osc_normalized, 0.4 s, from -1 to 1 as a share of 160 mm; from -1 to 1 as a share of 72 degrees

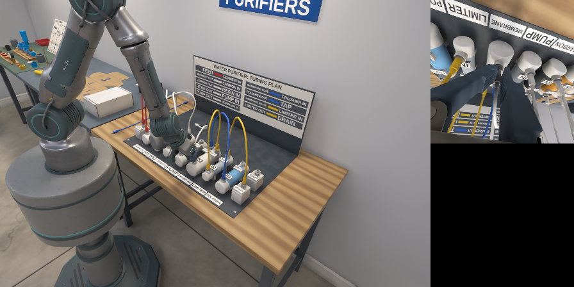R 431 -151 93, 48 23 -85, -30 95 8, 10. Base. Camera 56 -876 727, 46 68 -57, 84 -54 4

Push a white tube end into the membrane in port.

[-0.004, -0.001, -0.114, 0.000, 0.000, 0.000, 0.99, 0.000, 0.000, 0.000]
